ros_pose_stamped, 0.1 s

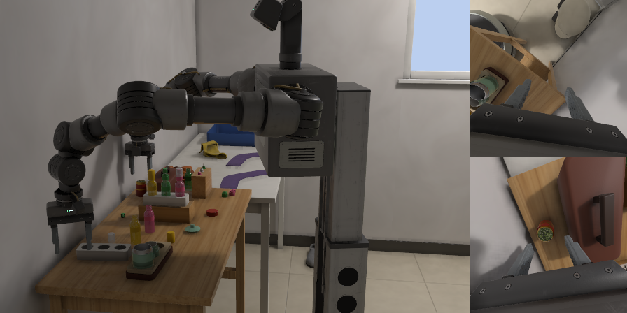R 553 -613 106, 0 0 -100, -96 28 0, 62. L 641 220 152, 0 0 -100, 97 25 0, 68. Camera 309 1539 733, -6 -96 -26, -100 7 0
right_pose: {position: {x: 0.5531, y: -0.6125, z: 0.1062}, orientation: {x: -0.602, y: 0.799, z: 0.001, w: 0.001}}
right_gripper: {position: 0.0621}
left_pose: {position: {x: 0.6410, y: 0.2198, z: 0.1519}, orientation: {x: 0.612, y: 0.791, z: 0.001, w: 0.001}}
left_gripper: {position: 0.0675}

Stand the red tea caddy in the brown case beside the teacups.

right_pose: {position: {x: 0.5560, y: -0.6225, z: 0.0909}, orientation: {x: -0.604, y: 0.797, z: -0.003, w: 0.002}}
left_pose: {position: {x: 0.6407, y: 0.2201, z: 0.1516}, orientation: {x: 0.612, y: 0.791, z: 0.001, w: 0.001}}
